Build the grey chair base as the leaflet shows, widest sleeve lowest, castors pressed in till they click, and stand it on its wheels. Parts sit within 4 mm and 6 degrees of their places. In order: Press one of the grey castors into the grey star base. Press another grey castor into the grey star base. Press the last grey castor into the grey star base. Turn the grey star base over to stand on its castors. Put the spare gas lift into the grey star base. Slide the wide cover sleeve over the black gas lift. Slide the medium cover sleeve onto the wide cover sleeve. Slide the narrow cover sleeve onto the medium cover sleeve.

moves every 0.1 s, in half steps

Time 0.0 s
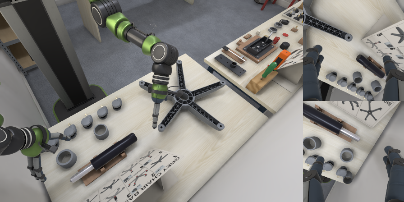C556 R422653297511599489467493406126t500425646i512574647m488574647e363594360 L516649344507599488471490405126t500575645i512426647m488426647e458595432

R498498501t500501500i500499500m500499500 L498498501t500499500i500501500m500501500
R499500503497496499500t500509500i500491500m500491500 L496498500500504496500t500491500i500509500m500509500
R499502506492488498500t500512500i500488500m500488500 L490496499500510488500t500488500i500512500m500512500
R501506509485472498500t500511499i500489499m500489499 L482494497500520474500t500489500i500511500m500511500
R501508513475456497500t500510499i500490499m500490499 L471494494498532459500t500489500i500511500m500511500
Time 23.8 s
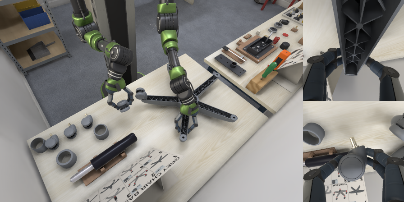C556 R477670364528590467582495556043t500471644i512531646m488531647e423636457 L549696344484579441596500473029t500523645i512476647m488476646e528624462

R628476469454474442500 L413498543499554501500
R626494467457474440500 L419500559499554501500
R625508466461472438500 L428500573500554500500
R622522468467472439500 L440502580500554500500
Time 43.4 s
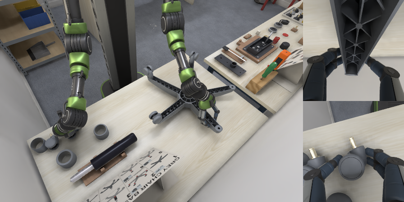C556 R405704345482593533588500548047t500468646i512532647m488533647e424626418 L587694354529577443590498543032t500525646i512476647m488476647e534620456

Rt500521493i500484496m500484496 L500498503t500490497i500507498m500506498
Rt500524492i500481495m500481496 Lt500480493i500513495m500511496
R500496503i500480494m500480495 L496498501t500474489i500519493m500517494
R500492503497500500500i500479494 L490498498500506500500
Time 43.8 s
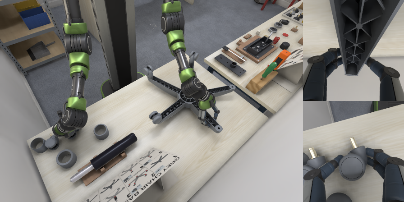C556 R406704345482593533588500548044t500471645i512531646m488532646e424626418 L587695354529577443590498543029t500523645i512477647m488477646e534620456

R500480503492500497500 L477498489500514500500i500519493m500518494
R501458504485500492500i500480495 L460500477501526499500t500477491
R511438506475498487500 L442500468501536499500
R529422509467496484500 L427502463501546499500
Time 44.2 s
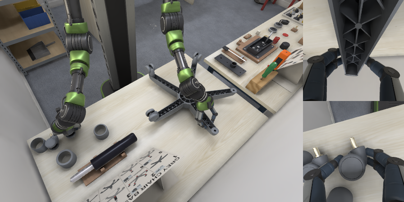C556 R406699345485595526588500548044t500471645i512531646m488532646e423629424 L581695351522577441595497532029t500523645i512477647m488477646e533620457

R556416512461494484500 L417502467501552501500
R586416515458492484500 L411502472501554501500
R608422516458490484500 L409502482501554501500
R622426517457488482500 L408502494501554499500
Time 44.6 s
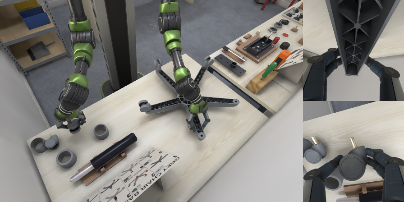C556 R418686346494600504586504551044t500471645i512531646m488532646e424634439 L567696345504578438600498504029t500523645i512476647m488477646e530622459

R628432517457488479500 L408502502500556500500
R629436516457488476500 L409502515500556500500
R632442516459486472500 L411502526501556501500
R635448516461486468500 L414502539503554500500
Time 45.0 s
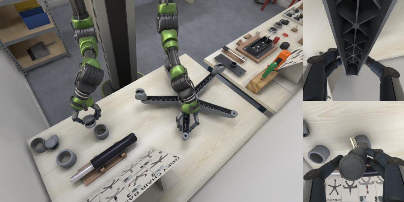C556 R439676347506598480583507556044t500471645i512531646m488532646e424636450 L551696346485578440596498473029t500523645i512476647m488477646e528626466

R636454517461486465500 L418502549503554500500
R638462516464484463500 L423502558500556500500
R639470515465484458500 L430502566500556500500
R641480513468482456500 L440502570500554500500
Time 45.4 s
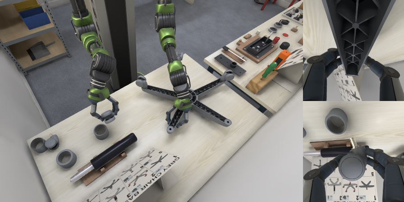C556 R461669349527588461579503562044t500471645i512531646m488532646e422636457 L538696354467579448584499446029t500523645i512476647m488477646e526630475

R642490515470482454500 L450502567501548501500
R642498515473480452500 L464502556501538501500
R642508515476480449500 L478502541501526501500
R642516512480480448500 L487500525500516500500
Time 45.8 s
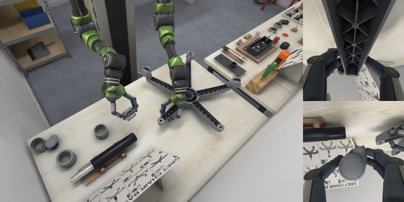C556 R485668351552571453572494570044t500471645i512531646m488532646e420636461 L530696363456579457570500429029t500523645i512476647m488477646e525633482

R640522512483480448500
R635524510486478448500
R618524509490480453500 L501500504
R593522508494484463500
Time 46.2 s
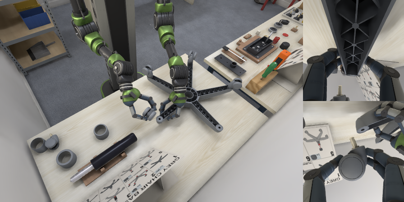C556 R505671352572552454561483577044t500471645i512531646m488532646e422636458 L530696365455579458568500427029t500523645i512476647m488477646e525633483

R562514506496488474500
R534508505
hold
hold
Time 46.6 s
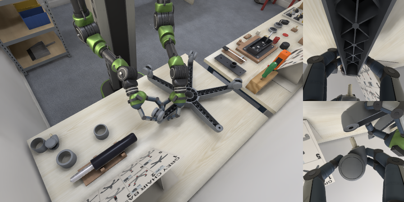C556 R516673353582540458553477581043t500471645i512531646m488532646e424636456 L530697365455579458568500427029t500523645i512476647m488477646e525633483

hold
hold
R501506501503502497500
R503514503506504495500
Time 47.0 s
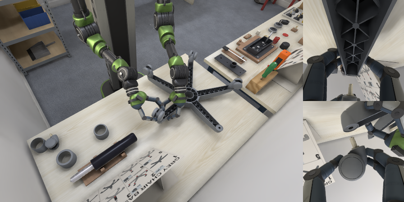C556 R516673353582539458553476581043t500471645i512531646m488532646e424636456 L530697365455579458568500427029t500523645i512476647m488477646e525633483

R503520503507504493500
R503520503506504495500
R503518503
R500516503
